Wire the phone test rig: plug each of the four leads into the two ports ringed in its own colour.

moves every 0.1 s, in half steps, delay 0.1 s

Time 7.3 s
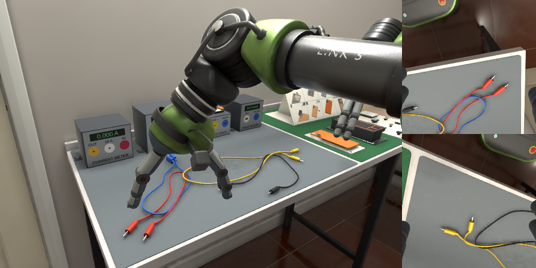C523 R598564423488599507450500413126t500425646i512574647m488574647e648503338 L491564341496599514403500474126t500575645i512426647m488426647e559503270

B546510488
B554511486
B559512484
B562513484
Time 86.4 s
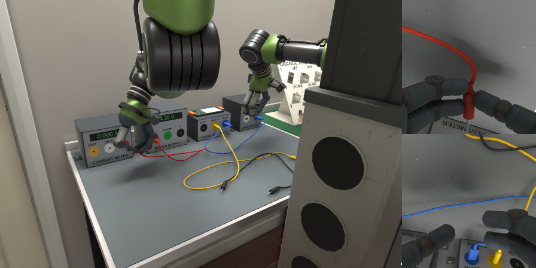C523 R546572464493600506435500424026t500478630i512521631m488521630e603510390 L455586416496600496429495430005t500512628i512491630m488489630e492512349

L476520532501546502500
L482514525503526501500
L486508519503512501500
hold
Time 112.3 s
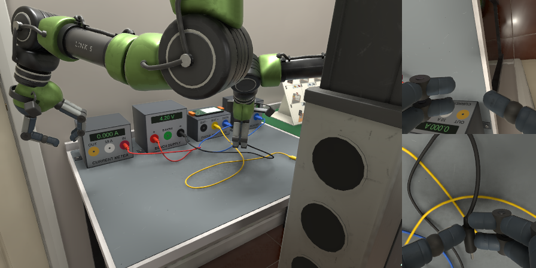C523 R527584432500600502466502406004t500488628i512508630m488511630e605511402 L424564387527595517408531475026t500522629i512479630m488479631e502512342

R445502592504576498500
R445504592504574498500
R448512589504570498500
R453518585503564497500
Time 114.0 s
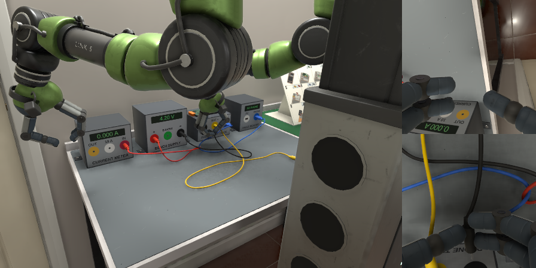C523 R510589462504600503414505449004t500489628i512508630m488511630e567510414 L424564387527595517408531475026t500522629i512479630m488479631e502512342

R488498518500498500500
R490498517
R491498515
R493498514
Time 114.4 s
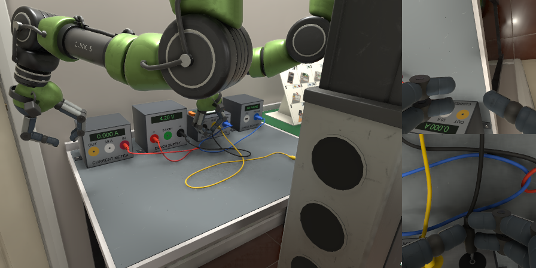C523 R508589464504600503414505449004t500489628i512508630m488511630e564509416 L424564387527595517408531475026t500522629i512479630m488479631e502512342

R493498514
R492498516
R489498520
R486496523
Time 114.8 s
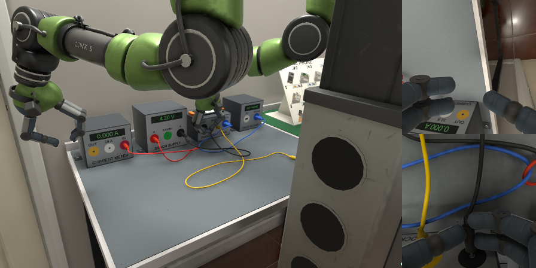C523 R507589466504600503414505449004t500489628i512508630m488511630e562508418 L425564387527595517408531475026t500522629i512479630m488479631e502512342

R485494521
R484492524
R484490524
hold
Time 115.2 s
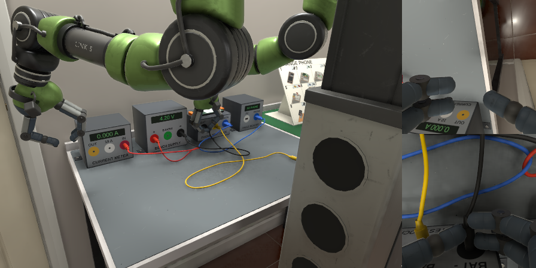C523 R506589468505600503414506449003t500489628i512508630m488511630e560508419 L425564386527595517408531475026t500522629i512479630m488479631e502512342

Rt500507496i500493496m500493496
Rt500505498i500495497m500495497
Rt500502499i500497498m500497498
hold
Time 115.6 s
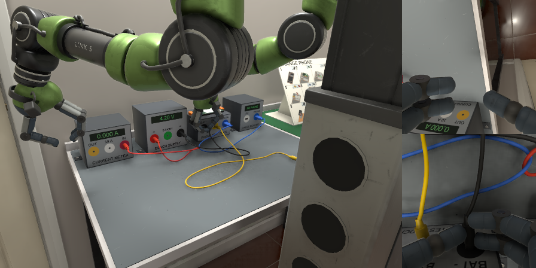C523 R506589468505600503414506449004t500489628i512508631m488511631e560508419 L425564386527595517408531475026t500522629i512479630m488479631e502512342

hold
R491494515t500502500i500497499m500497499
R493496509
R496498506
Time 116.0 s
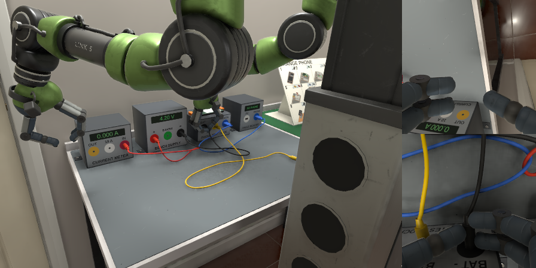C523 R506589468505600503414506449005t500488629i512508631m488512631e560508419 L425564386527595517408531475026t500522629i512479630m488479631e502512342

R500502500m500496498
R503502497
R504504494
hold
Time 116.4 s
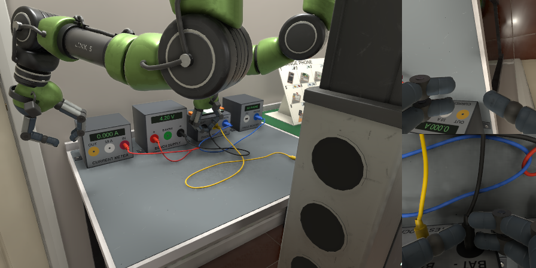C523 R506589468504600503414505449005t500488629i512508631m488511631e561508418 L424564387527595517408531475026t500522629i512479630m488479631e502512342

hold
hold
Ri500497498 L513500501500492500500
Rt500500499i500501499m500500499 L529502507498482501500
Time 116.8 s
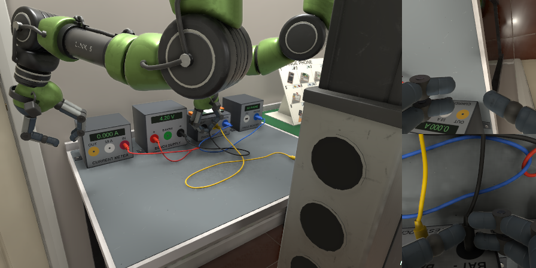C523 R506589468504600503414505449005t500488629i512508631m488511631e561508418 L425564387527595517408531474026t500522629i512479630m488479631e502512342

Rt500494500i500508499m500506499 L554506516496468500500
Rt500491501i500512500m500509500 L574508521492454501500
R503496497t500491501i500511500m500509500 L588510524491446504500
R504488498 L593512526492442508500
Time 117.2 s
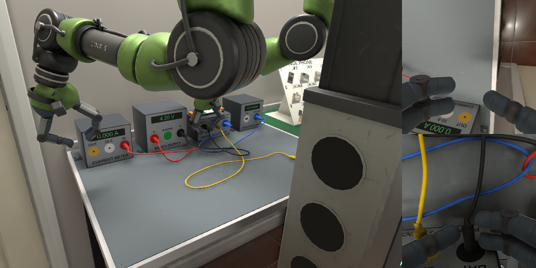C523 R506589467504600503414505449021t500480629i512518630m488519630e561508418 L435566390522596519417529453026t500522629i512479630m488479631e507511336

R511474495i500503500m500502500 L594514528497440508500
R522464491499498503500 L596514527499438507500
R548456491496496510500 L598514528500434504500
R574456495492492516500 L604514530499432503500
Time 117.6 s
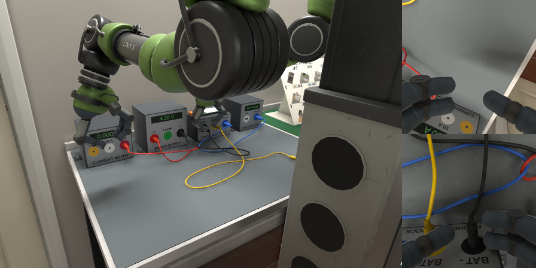C523 R509584466502600503415503448026t500478629i512521630m488521630e567510415 L451568395510597523438524426026t500522629i512479630m488479631e507509326

R606464499488488522500 L606514531500432500500
R626474501486486528500 L607514533502432499500
R639484505483484531500 L606514531508432499500
R641486506483484531500 L606516531514432496500
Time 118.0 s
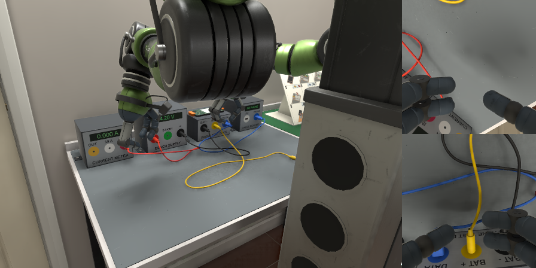C523 R528579466487599494420486442026t500478629i512521630m488521630e587512405 L468571401499597526471524407026t500522629i512479630m488479631e501508321

R639484507483484531500 L606516530517432493500
R639480505483484531500 L606516530513432490500
R639478505480482530500 L606516531508430488500
R639478507479482528500 L607516533500430485500
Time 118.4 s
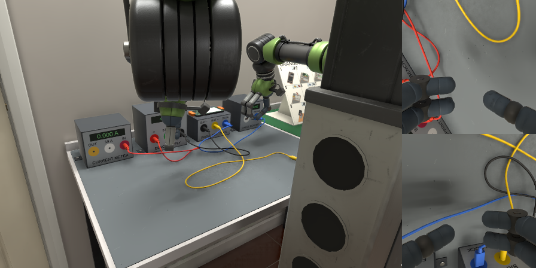C523 R551576467470593480430464438026t500478629i512521630m488521630e593511390 L486574406490595531509532406026t500522629i512479630m488479631e493508320

R634480509480484526500 L606516536491432484500
R625482508482486525500 L603514539484434483500
R600486506484488520500 L601514540478434483500
R572490502488490514500 L601514538475434482500
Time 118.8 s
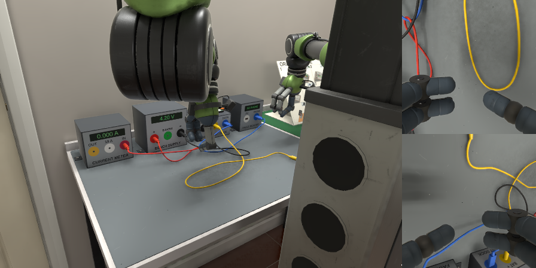C523 R572573468458585467443448437026t500478629i512521630m488521630e586511389 L503577411487597519547523415026t500522629i512479630m488479631e490511331

R541494500 L600514536478434483500
L602514536482434484500
L603514535490432487500
L605514534495430487500
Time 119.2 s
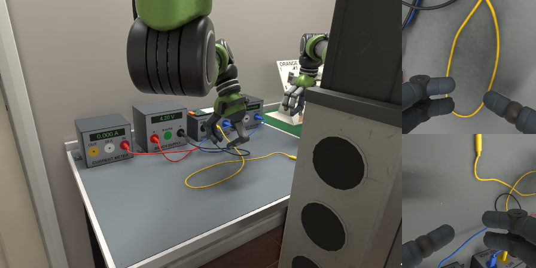C523 R577572469457583464446444437026t500478629i512521630m488521630e585511391 L520579417490599503577510437026t500522629i512479630m488479631e491512343

L608514535497428488500
L609514537500428489500
L607512538502428488500
L607510538504428490500
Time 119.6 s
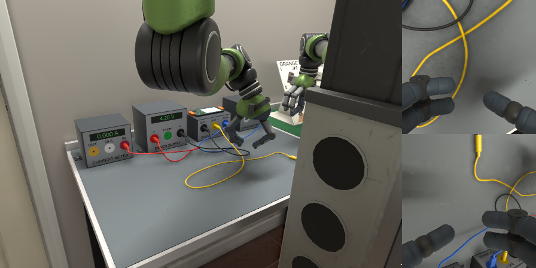C523 R577572468457583464446444437026t500478629i512521630m488521630e585511391 L540582423495600498598505478026t500522629i512479630m488479631e493512349

L607506538504428490500
L607504538504428490500
L606504536506428489500
L606506536506428489500
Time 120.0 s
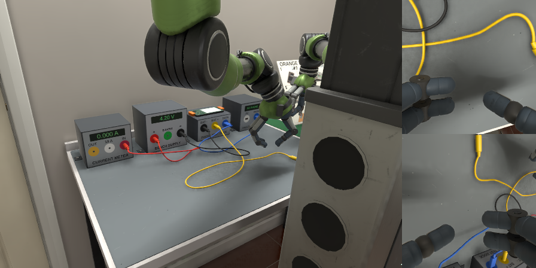C523 R577572468457583464446444437026t500478629i512521630m488521630e585511391 L558584429500600498598501520026t500522629i512479630m488479631e496512353

L603514535507430491500
L596518533508436492500
L575520525506450493500
L554514516506464493500
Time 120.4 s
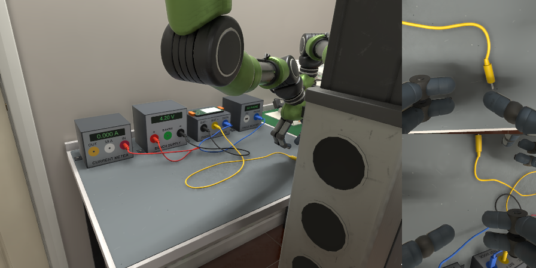C523 R577572469457583464446444437026t500478629i512521630m488521630e585511391 L573587434503600502585496552026t500522629i512479630m488479631e502511359

L530508509
hold
hold
L499498498500498500500
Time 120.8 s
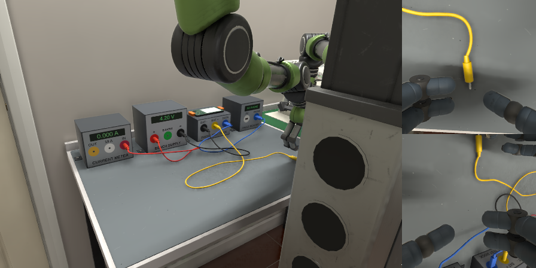C523 R577572468457583464446444437026t500478629i512521630m488521630e585511391 L576588435505600503582494557026t500522629i512479630m488479631e504511360

hold
hold
hold
hold
hold
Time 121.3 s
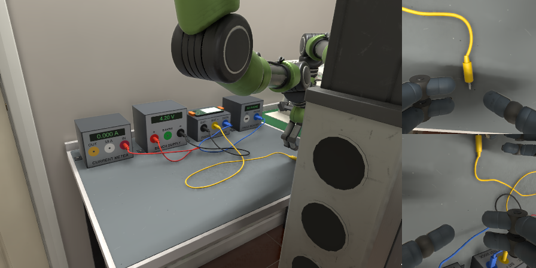C523 R577572469457583464446444437026t500478629i512521630m488521630e585511391 L576588435504600503582495557026t500522629i512479630m488479631e504511360

R498498496 L497498497
hold
hold
R498498496
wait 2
L497506499
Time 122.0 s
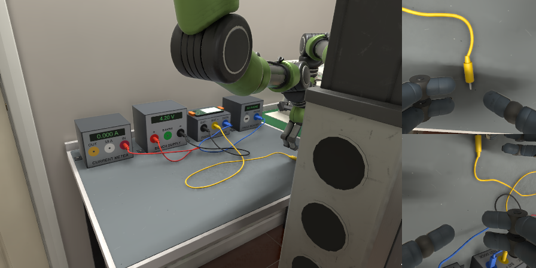C523 R577572468457583464446444437026t500478629i512521630m488521630e585511391 L575588435504600503582495557026t500522629i512479630m488479631e504511360

L496514502
L494528507500498500500
L492540512500496500500
L491546510
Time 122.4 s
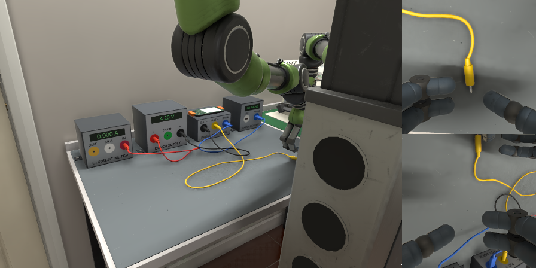C523 R577572468457583464446444437026t500478629i512521630m488521630e585511391 L575591436504600503581495558026t500522629i512479630m488479631e505510362

L492544508
L495536504502498499500
L498530501
L499522498
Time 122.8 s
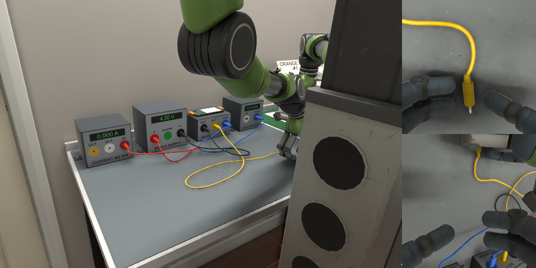C523 R577572468457583464446444437026t500478629i512521630m488521630e585511391 L574598437504600503581495559026t500522629i512479630m488479631e506510364

L501514497
hold
hold
hold
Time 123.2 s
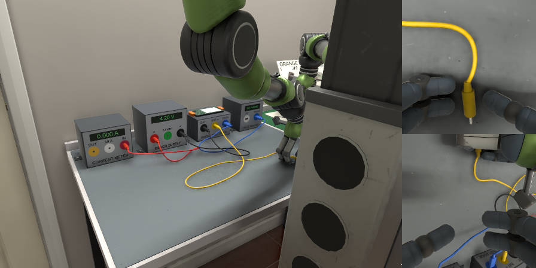C523 R577572468457583464446444437026t500478629i512521630m488521630e585511391 L574600437504600503580495559026t500522629i512479630m488479630e507509365

Lt500496500i500504501m500504501
Lt500495500
Lt500495500i500504500m500505500
L499504498t500495500i500505500m500505500
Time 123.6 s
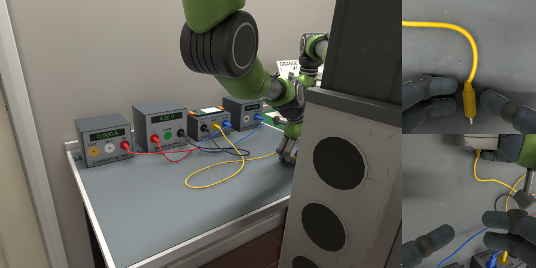C523 R577572468457583464446444437026t500478629i512521630m488521630e585511391 L574600437504600503580495559018t500518629i512482630m488483630e507509365

Lt500495500i500505500m500505500
Lt500495500m500505500
Lt500495500i500505500m500505500
Lt500495500m500505500
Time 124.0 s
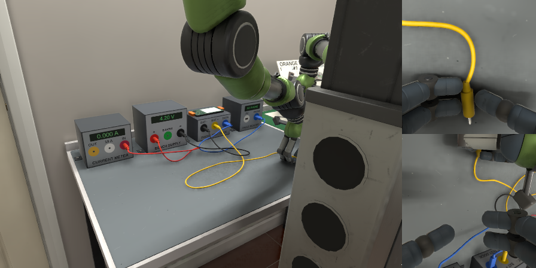C523 R577572468457583464446444437026t500478629i512521630m488521630e585511391 L574600438505600503580494559008t500513629i512487630m488488630e507509365

Lt500498500i500505500m500505500
Lt500499499i500500499m500501499
Lt500495497i500503498m500503498
Lt500492495i500505497m500505497
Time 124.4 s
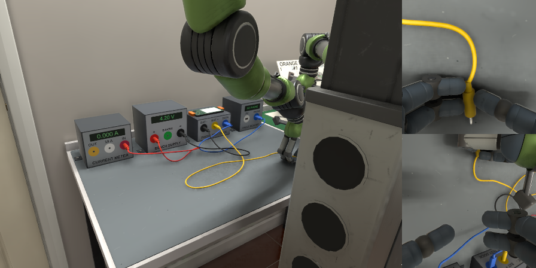C523 R577572468457583464446444437026t500478629i512521630m488521630e585511391 L574600438505600503580494559006t500512629i512488630m488489630e507509365

Lt500492496
hold
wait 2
L498496494
L494486496500502500500
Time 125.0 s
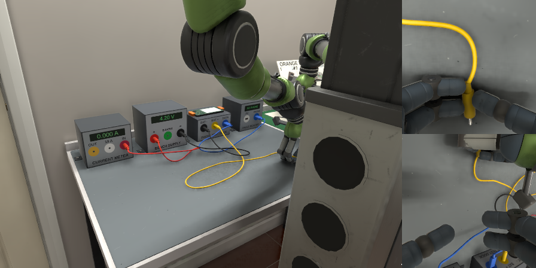C523 R577572468457583464446444437026t500478629i512521630m488521630e585511391 L574600438505600503580494559005t500511628i512489630m488490630e507509365

L484466494500510500500
L468444492500522500500
L442430485500538500500
L418426480500554500500
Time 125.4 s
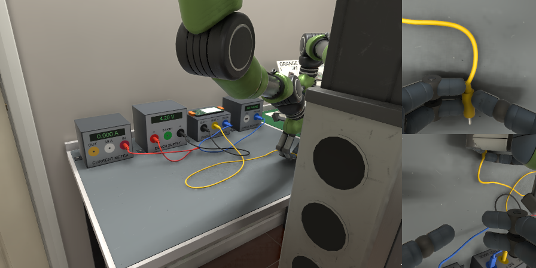C523 R577572468457583464446444437026t500478629i512521630m488521630e585511391 L569593436505600503586495551005t500511628i512488630m488489630e502511360

L401436476500566500500
L394454475500574500500
L392474474500578500500
L390488475500578500500
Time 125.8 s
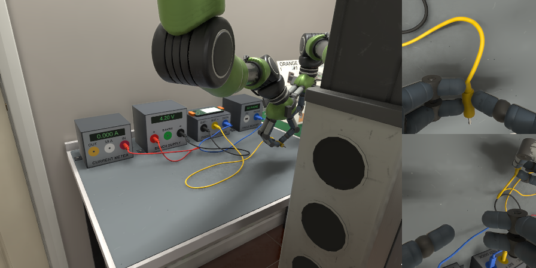C523 R577572468457583464446444437026t500478629i512521630m488521630e585511391 L552584433505600501599494513005t500511628i512488630m488489630e495512353

L388496475498578501500
L387500474498578501500
L385502474498578501500
L387502474499578503500
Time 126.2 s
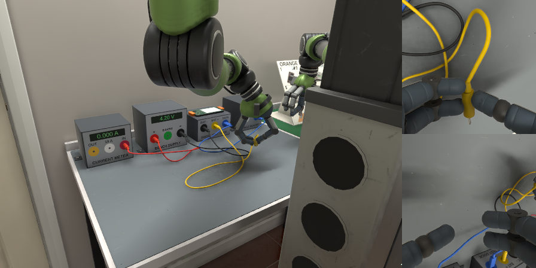C523 R577572468457583464446444437026t500478629i512521630m488521630e585511391 L536583429506600499596494473005t500511628i512488630m488489630e493512353

L387500474502578504500
L389500473508576508500
L393500473515572511500
L400502473525568513500
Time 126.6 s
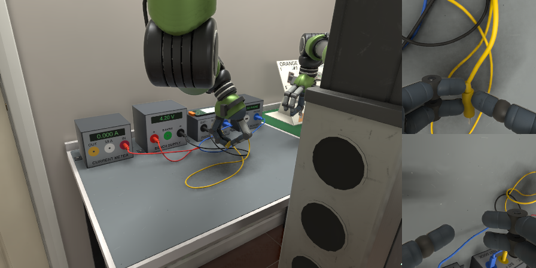C523 R577572468457583464446444437026t500478629i512521630m488521630e585511391 L515584425504600501571498430005t500511628i512488630m488489630e493512352

L402500472530566516500
L402502472531568517500
L397500472526570522500
L393502473520572522500
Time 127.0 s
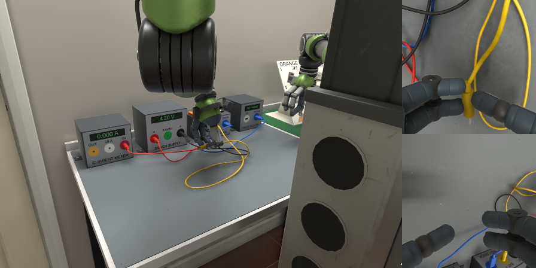C523 R577572468457583464446444437026t500478629i512521630m488521630e585511391 L500584421500599517543515411005t500511628i512488630m488489630e492512341

L390500475511572521500
L388500475502572521500
L389500477492572516500
L391500478482572514500
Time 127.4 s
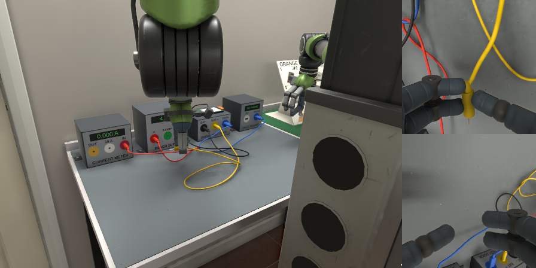C523 R577572468457583464446444437026t500478629i512521630m488521630e585511391 L480583417499597523496523403005t500511628i512488630m488489630e494512337

L394500479473570513500
L399500481467568514500
L401500481464566513500
L402500483468566511500
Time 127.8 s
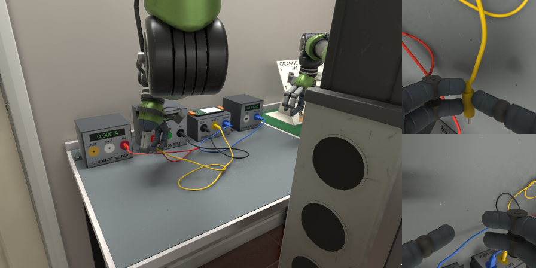C523 R577572468457583464446444437026t500478629i512521630m488521630e585511391 L465584413500600509461508408005t500511628i512488630m488489630e493512343

L396504479478570509500
L391508478488574507500
L390514476494574507500
L393520478498572505500
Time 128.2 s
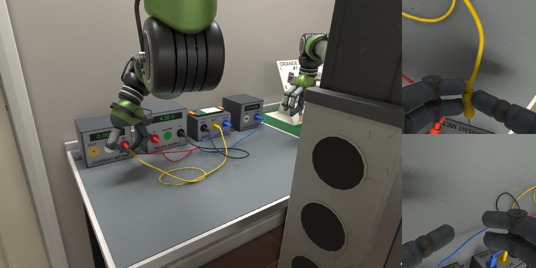C523 R577572468457583464446444437026t500478629i512521630m488521630e585511391 L448584410498600497428497431005t500511628i512488630m488489630e493512345

L408524487500560504500
L426522499502544504500
L452516509502526504500
L472508512
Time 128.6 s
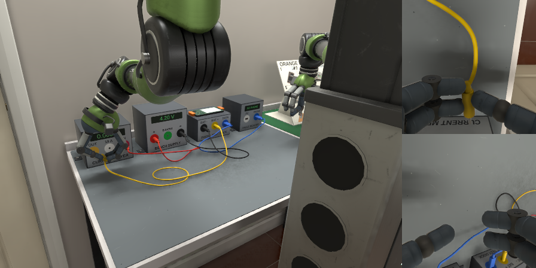C523 R577572468457583464446444437026t500478629i512521630m488521630e585511391 L433588408496600497410496458005t500511628i512488630m488489630e493512345

hold
L495500504
hold
L500500500501500502500
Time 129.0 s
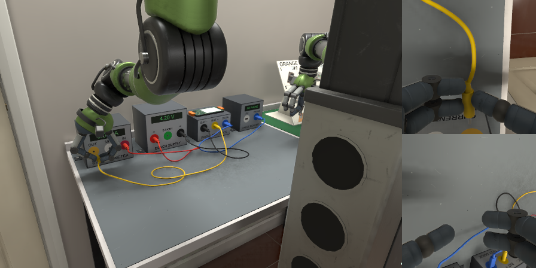C523 R577572468457583464446444437026t500478629i512521630m488521630e585511391 L431589410495600498408495461005t500511628i512488630m488489630e493512346

hold
hold
L498500501t500490494i500508496m500508495
L494498507t500489494m500509495
